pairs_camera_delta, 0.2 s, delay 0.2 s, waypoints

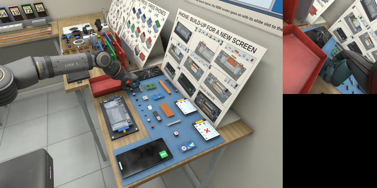R -44 -19 776, 4 75 66, 95 -23 20, 3, tips 15 27 90, 15 48 91, 6 37 60. Base. Camera 508, -5 -75 -66

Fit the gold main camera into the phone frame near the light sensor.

position x=-5 y=-10 z=-17 grip=-3 thumb thumb_x=+0 thumb_y=+2 thumb_z=+0 index index_x=+0 index_y=-1 index_z=-1 middle middle_x=+0 middle_y=+0 middle_z=-2 | base forward=+0 left=+0 turn_left=+0.0
